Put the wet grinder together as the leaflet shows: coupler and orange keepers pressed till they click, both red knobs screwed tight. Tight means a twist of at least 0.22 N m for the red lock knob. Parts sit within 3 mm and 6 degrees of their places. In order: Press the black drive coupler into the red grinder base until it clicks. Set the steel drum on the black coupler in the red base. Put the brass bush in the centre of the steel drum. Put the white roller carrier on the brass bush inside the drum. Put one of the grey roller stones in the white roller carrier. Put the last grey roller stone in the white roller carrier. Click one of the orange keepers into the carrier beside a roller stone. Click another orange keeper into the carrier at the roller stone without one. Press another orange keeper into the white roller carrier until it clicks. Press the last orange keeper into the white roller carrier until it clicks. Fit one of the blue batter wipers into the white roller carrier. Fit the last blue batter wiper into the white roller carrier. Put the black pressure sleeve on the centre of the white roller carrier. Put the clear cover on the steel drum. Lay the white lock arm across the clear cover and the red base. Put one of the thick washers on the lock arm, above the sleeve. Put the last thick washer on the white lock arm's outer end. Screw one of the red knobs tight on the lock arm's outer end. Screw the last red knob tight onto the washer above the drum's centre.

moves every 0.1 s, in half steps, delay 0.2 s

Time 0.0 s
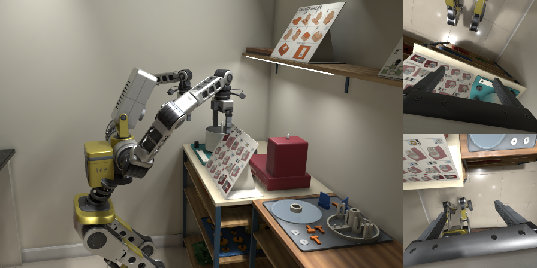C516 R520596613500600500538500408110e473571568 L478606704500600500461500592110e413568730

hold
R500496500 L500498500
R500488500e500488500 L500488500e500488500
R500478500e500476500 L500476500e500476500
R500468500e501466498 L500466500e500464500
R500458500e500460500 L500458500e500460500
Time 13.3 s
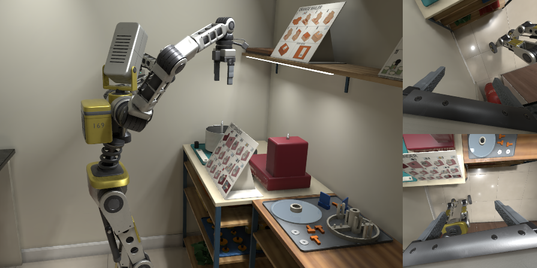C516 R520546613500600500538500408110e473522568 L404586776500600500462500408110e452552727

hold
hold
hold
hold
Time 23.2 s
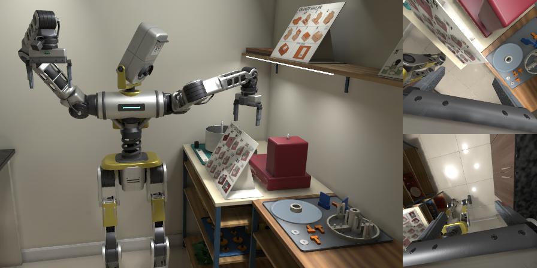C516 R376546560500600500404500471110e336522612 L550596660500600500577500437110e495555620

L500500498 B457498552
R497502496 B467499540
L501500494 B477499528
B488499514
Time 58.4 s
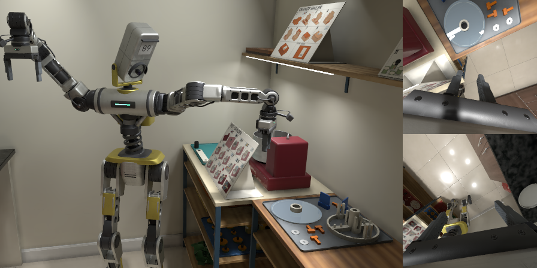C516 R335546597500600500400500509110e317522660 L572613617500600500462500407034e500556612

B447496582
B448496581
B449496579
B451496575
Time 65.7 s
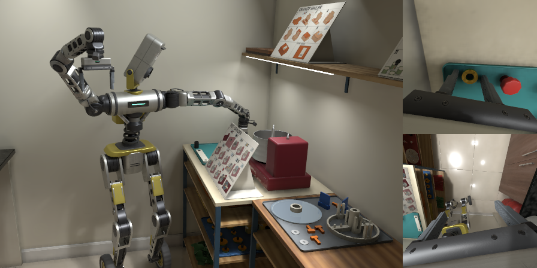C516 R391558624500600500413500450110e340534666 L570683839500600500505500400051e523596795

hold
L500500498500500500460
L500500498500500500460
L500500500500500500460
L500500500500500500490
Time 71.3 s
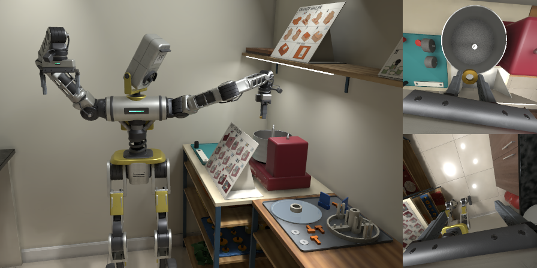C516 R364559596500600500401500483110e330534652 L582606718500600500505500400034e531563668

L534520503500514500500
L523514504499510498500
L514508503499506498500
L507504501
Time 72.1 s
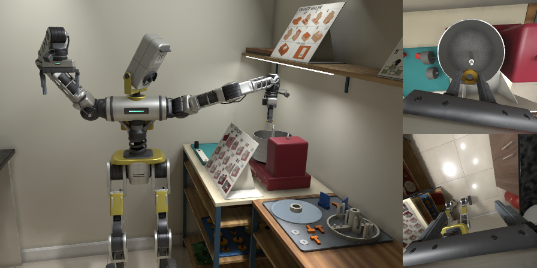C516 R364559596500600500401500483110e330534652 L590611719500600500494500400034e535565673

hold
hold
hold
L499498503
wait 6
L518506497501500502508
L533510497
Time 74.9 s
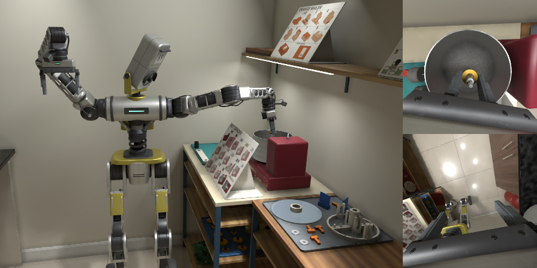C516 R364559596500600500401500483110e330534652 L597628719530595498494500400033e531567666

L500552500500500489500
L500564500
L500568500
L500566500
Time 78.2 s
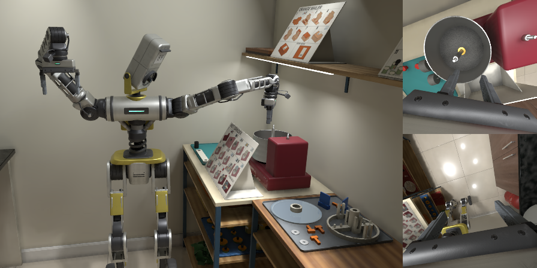C516 R364559596500600500401500483110e330534652 L586611706500600500460500408048e527561664

L474508457500532500500
L482506471499522503500
L488504481499514503500
L493502488500508500500
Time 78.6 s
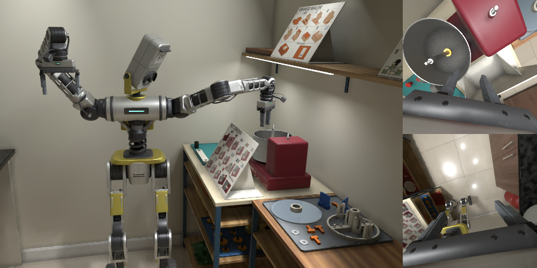C516 R364559596500600500401500483110e330534652 L580612696500600500439500421048e520561656

hold
hold
hold
hold
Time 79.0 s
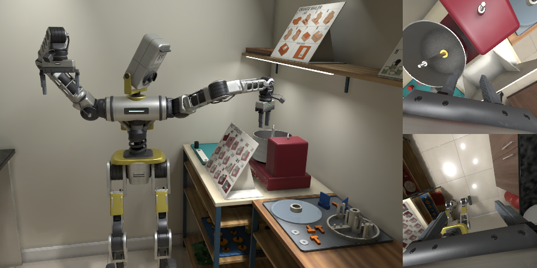C516 R364559596500600500401500483110e330534652 L579612695500600500436500423048e519561655

hold
B501500500
B506500501
B514500503
B522500505
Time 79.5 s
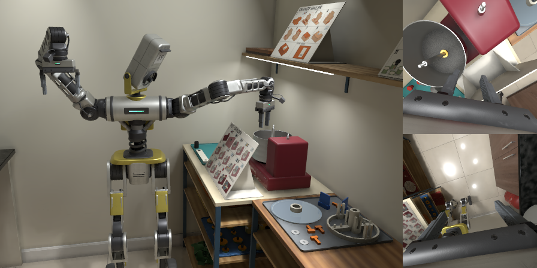C516 R364558596500600500401500483110e330534651 L579612695500600500436500423048e519561654

B529500506
B535500506
B541500507
B547501509
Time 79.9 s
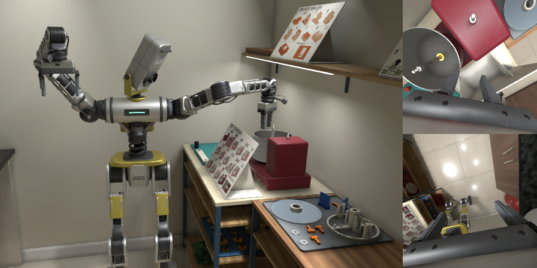C516 R368558583500600500402500481110e333534639 L581612686500600500437500422048e522561644

B553501511
B558501511
B562500512
B566500513
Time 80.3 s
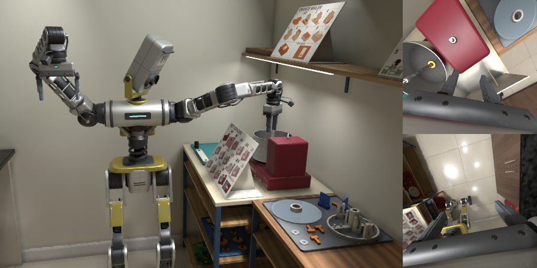C516 R376558560500600500402500478110e340534615 L586612669500600500440500420048e528561626

B569501513
B571501513
B572501514
B573501515
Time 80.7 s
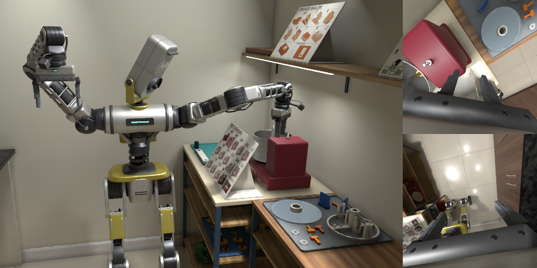C516 R387559530500600500403500475110e349534583 L593612647500600500443500418048e537561602

B573501514
B573501514
B572501514
B569501513
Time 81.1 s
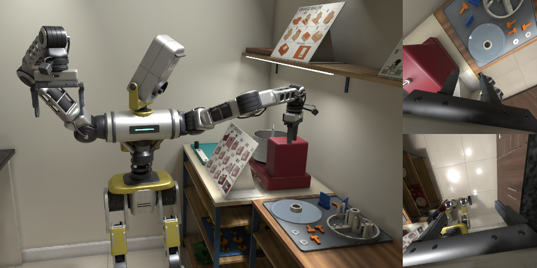C516 R400559498500600500404500471110e360534550 L601612624500600500446500416048e547561576

B566501513
B562501512
B558500511
B553500510
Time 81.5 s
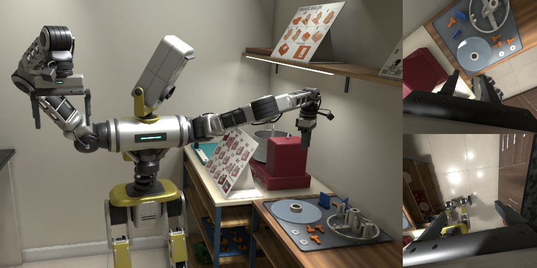C516 R414559469500600500406500467110e371534519 L610612603500600500450500414048e557561553

B548500510
B543501508
B536501507
B529500506
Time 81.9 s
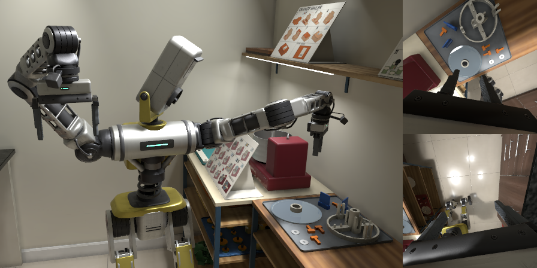C516 R425559449500600500407500464110e381534498 L616612587500600500452500412048e565561537

B522500504
B515500503
B508500501
hold
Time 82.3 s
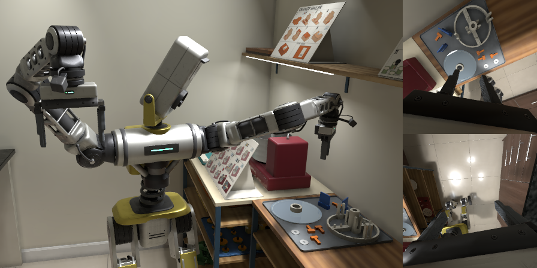C516 R430559439500600500407500463110e385534487 L620612580500600500453500412048e570561529

hold
hold
hold
L502502500500500500504
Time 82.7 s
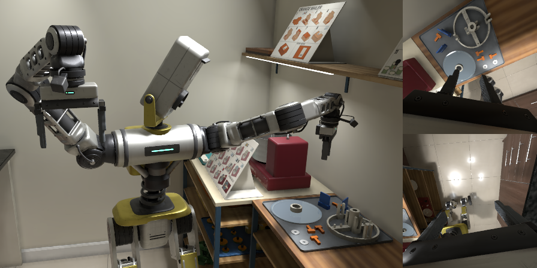C516 R430558439500600500407500463110e385534487 L620612580500600500453500412048e570561528

L511514496500504500500
L525528491500508500500
L542544486500512500500
L554556482500516500500
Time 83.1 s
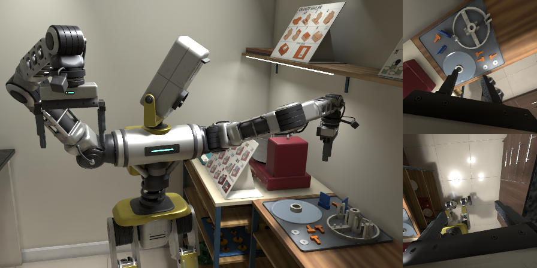C516 R430559439500600500407500463110e385534487 L623615579500600500451500413052e571562529

L563570478500520500500
L567580478500522500500
L569584477500522498500
L565580478500522498500
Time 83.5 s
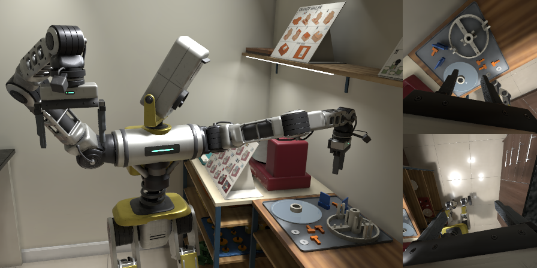C516 R430559439500600500407500463110e385534487 L635629575499600500439500421052e577570533

L555568480500518498500
L544556486500514498500
L533542490500510498500
L523530492500508500500
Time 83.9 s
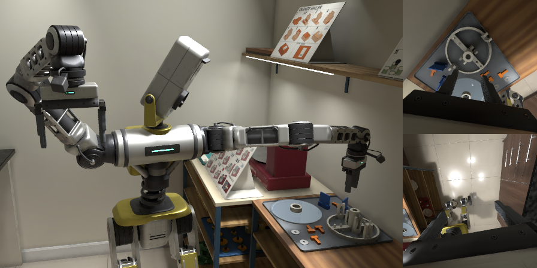C516 R430559439500600500407500463110e385534487 L647644571500600500429500430052e583580540

L515520493500506500500
L509512496
L504506499
hold
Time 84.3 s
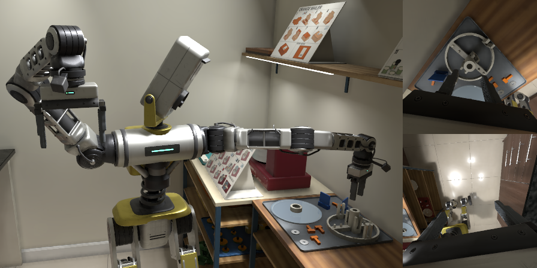C516 R430559439500600500407500463110e385534487 L651649569500600500426500433052e584584544

hold
hold
hold
L502516500
L502534500
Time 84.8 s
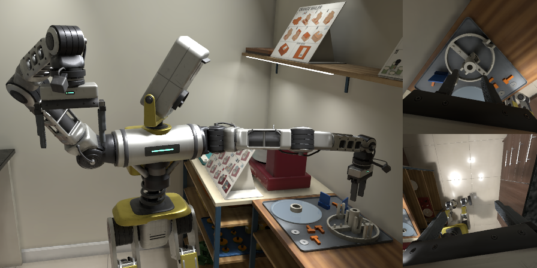C516 R430559439500600500407500463110e385534487 L651650569500600500426500433052e584584544

L502548502
L500552500
L500544500
L500534500
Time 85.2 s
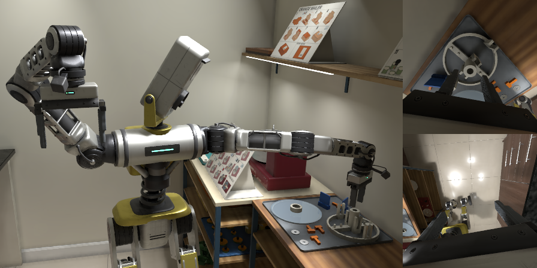C516 R430559439500600500407500463110e385534487 L651659569500600500426500432052e585589545

L500522500
L500514500
L500506500
hold
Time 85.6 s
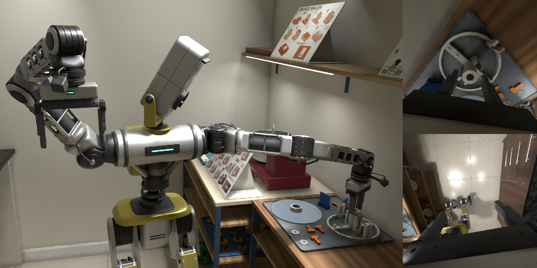C516 R430559439500600500407500463110e385534487 L651664569500600500426500433052e585592545

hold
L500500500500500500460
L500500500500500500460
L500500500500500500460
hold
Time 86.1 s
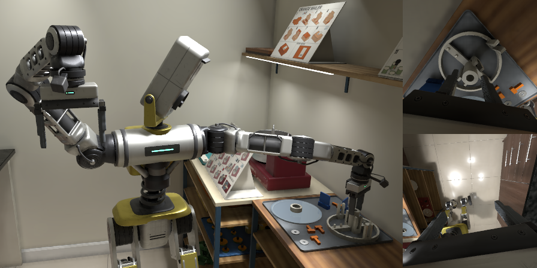C516 R430559439500600500407500463110e385534487 L651664569500600500426500433034e585592545

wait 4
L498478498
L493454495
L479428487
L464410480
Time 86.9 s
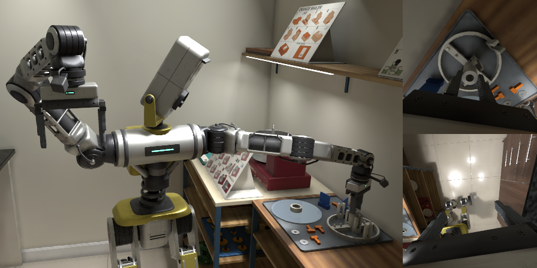C516 R430558439500600500407500463110e386534487 L651662569500600500426500433034e585589544

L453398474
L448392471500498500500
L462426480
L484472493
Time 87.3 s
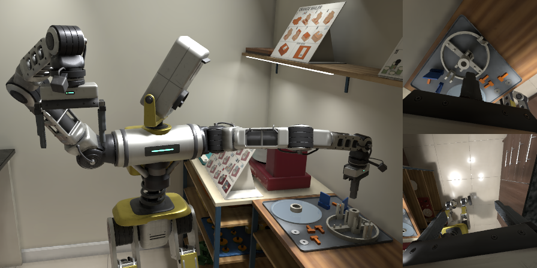C516 R430559439500600500407500463110e385534487 L643642565501600500426500432000e577575532

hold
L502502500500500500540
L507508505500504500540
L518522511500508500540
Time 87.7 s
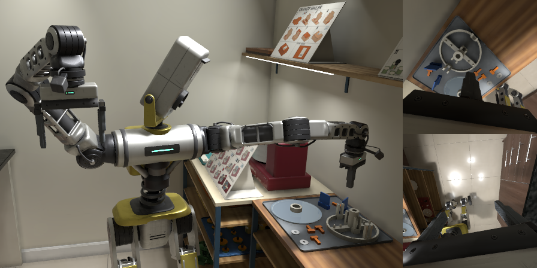C516 R430558439500600500407500463110e386534487 L640636563501600500427500432000e576573530

L532542519500514500512
L538554521500518500500
L536552520500516502500
L530540517500512500500
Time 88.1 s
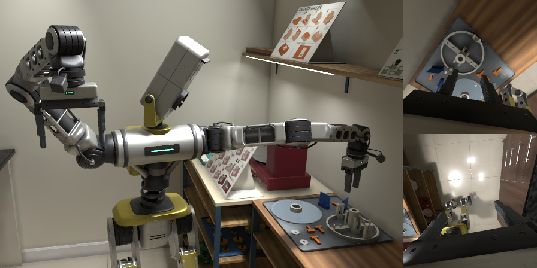C516 R430559439500600500407500463110e385534487 L645642566501600500422500438051e580578536

L520528511500510500500
L511518506
L507510503500504500500
L502504502
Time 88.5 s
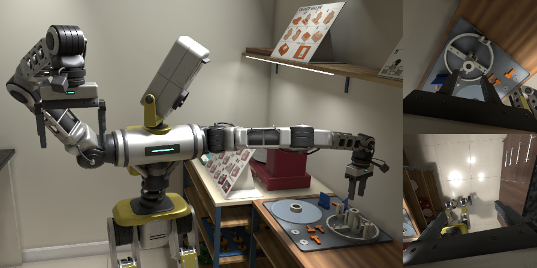C516 R430559439500600500407500463110e385534487 L650650569499600500417500445051e584583543

hold
hold
hold
hold
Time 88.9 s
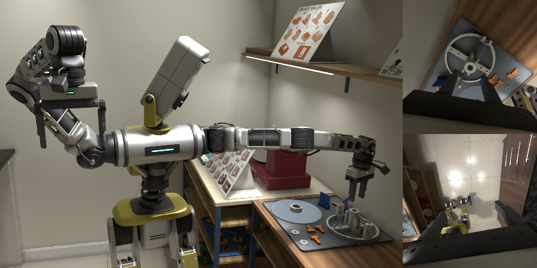C516 R430559439500600500407500463110e385534487 L650650569500600500416500446051e584584543

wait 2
L500516500
L500534500
L500548500
L500552500
L500544500
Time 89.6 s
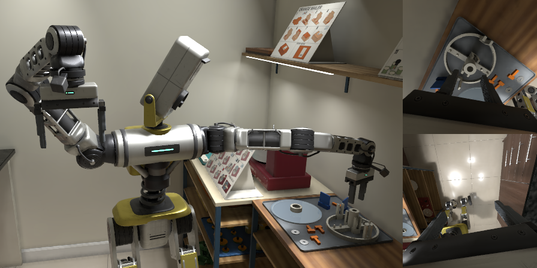C516 R430559439500600500407500463110e385534487 L650655569500600500416500446051e585587544

L500534500
L500522500
L500514500
hold
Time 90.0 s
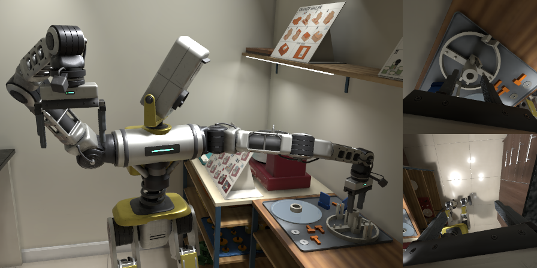C516 R430559439500600500407500463110e385534487 L650664569499600500416500446051e585591545

L500502500
hold
hold
L500500500500500498460
L500500500500500498460
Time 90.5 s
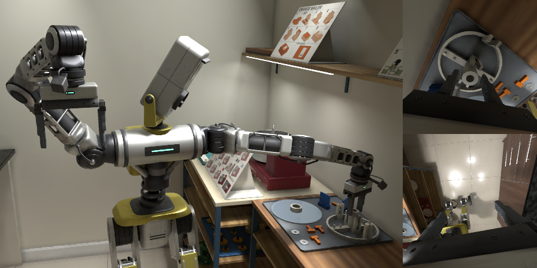C516 R430559439500600500407500463110e385534487 L650665569500600500416500446051e585592545

L500500498500500500460
L500500500500500500490
L500500500500500500490
L500500500500500500490
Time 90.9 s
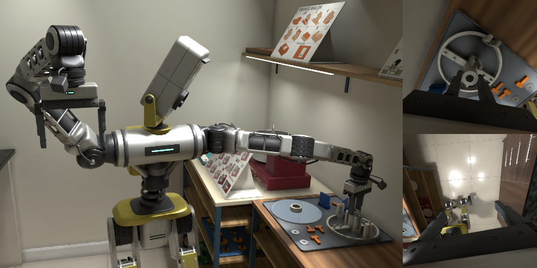C516 R430559439500600500407500463110e385534487 L650665569500600500416500446033e585592544

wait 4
L498480500
L494458499
L479436494
L462422491
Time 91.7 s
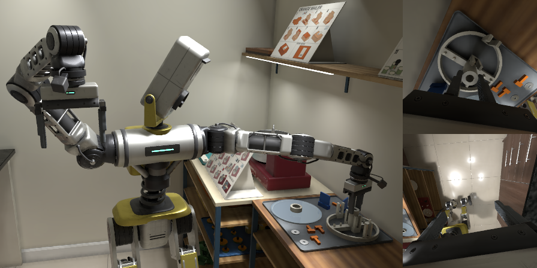C516 R430558439500600500407500463110e386534487 L650661569500600500416500446033e585589543

L447408487
L439400487
L436398483
L437398479500498502500
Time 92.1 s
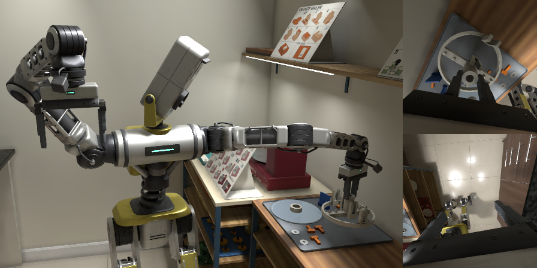C516 R430559439500600500407500463110e386534487 L640643567501600500416501446033e577575532

L442398470
L447396463
L451396456
L454398449
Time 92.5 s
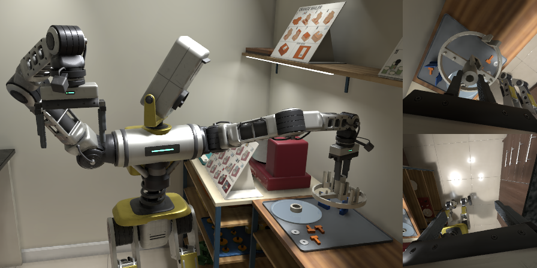C516 R430559439500600500407500463110e386534487 L627621561500600500416500445033e566562522

L459402444
L465408441
L472420446
L478436455
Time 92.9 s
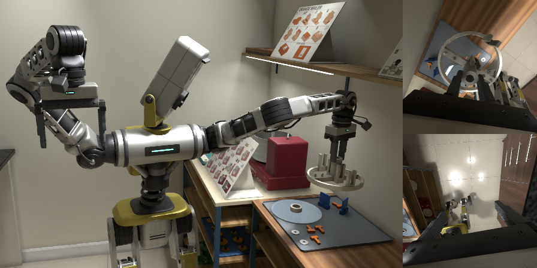C516 R430559439500600500407500463110e386534487 L619601549500600500417500445033e554554517

L484452468
L490464477
L493476485
L496484489
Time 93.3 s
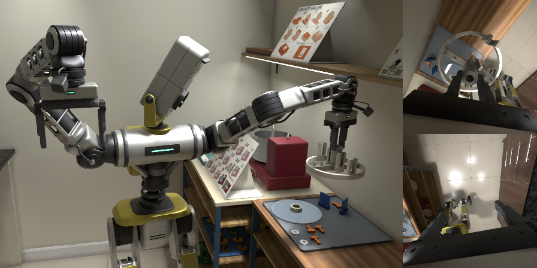C516 R430559439500600500407500463110e385534487 L615590542500600500417500445033e549551516

L497492494
hold
hold
hold
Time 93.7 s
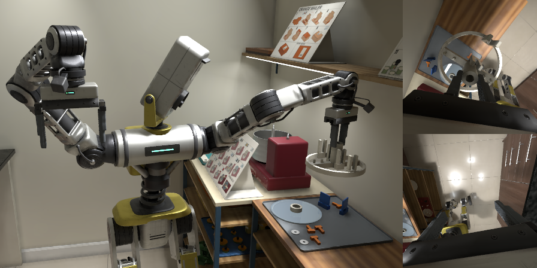C516 R430559439500600500407500463110e385534487 L614588540500600500416500445033e549550516

B498500500
B493500500
B486500499
B478500499
B470500498
